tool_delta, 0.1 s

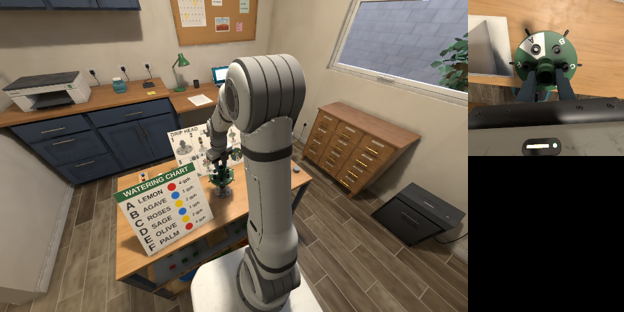R -62 542 508, 0 100 1, 76 0 65, 30. Base. Camera 743, 0 68 73, 100 0 0

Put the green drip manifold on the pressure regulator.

R500500500500500557494 B500500500
